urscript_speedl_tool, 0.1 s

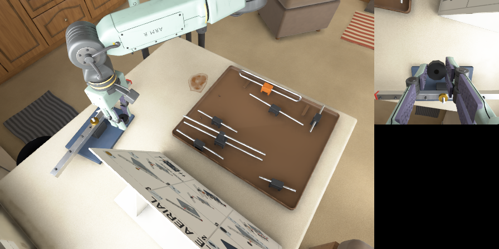R -206 538 372, 1 100 -1, -44 0 -90, 31. Base. Camera 671, -4 84 54, 100 4 0

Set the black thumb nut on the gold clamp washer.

speedl(in_tool([-0.228, 0.032, -0.002, 0.00, 0.00, -0.19]), a=5)
rq_move(210)
set_base([0.000, 0.000, 0.00])
